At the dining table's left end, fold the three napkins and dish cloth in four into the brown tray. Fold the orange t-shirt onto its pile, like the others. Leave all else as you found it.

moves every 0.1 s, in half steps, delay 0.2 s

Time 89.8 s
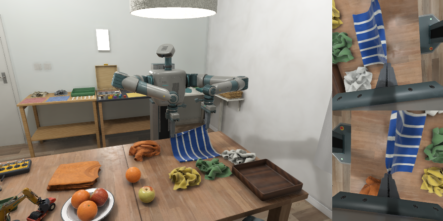C519 R511655559500600500529500404002e430561565 L572649581500600500471500596002e642577629

R484546551e496522496 L481556560
R484546553e498526496 L479556560
R484544551e498524496 L481556558
R484540549 L482550556
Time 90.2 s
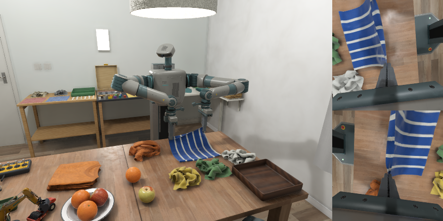C519 R508665569500600500529500404002e429564564 L568660592500600500471500596002e643582630

R485536545 L484544553
R487530543 L484538549
R488526539 L487536545e500524502
R490522537 L487532541e500522502
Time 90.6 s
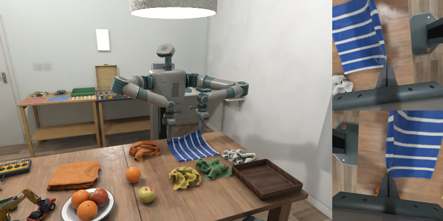C519 R506670576500600500529500404002e429568563 L566667600500600500471500596002e644588631

R490520535 L488530539e498518500
R490518533 L488526537e496522500
R490516531 L488524535e498520500
R491512529 L490520533
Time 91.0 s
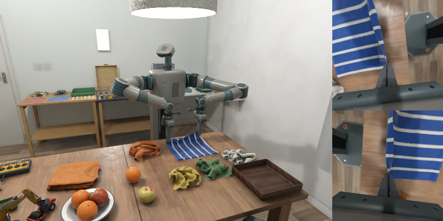C519 R504674582500600500529500404002e429571563 L564673607500600500471500596002e644592631

R491508527 L491516529
R494504519 L494510519
R497502510
hold
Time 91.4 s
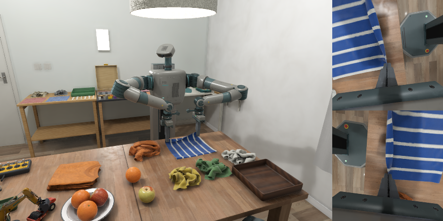C519 R503676586500600501529501404002e429573563 L562676612500600500471500596002e644595631

L500498502
hold
R498498504 L500498504
R494500513506500501500 L494498513506500503500
R489500525512500503500 L491500523512500503500
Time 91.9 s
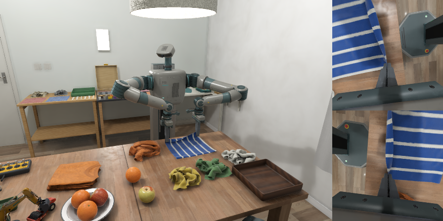C519 R503677586500600501529501404002e430573563 L562677612500600500471500596002e644595631

R486500533515500506500 L488500531517500506500
R486500535517500506500 L488500533519500506500
R486500535519500506500e498506500 L488500535519498506500
R486500537519500506500e498508500 L488500535519498506500
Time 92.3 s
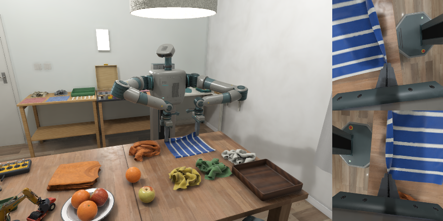C519 R501677590498600507529508405002e429574563 L561677616497600507472492596002e644596631

R484500536519500506500e498508500 L486500535519500506500
R486500535517500506500e498512500 L486500533517500506500
R491500523514502504500e498510500 L491500523512500503500
R494500513
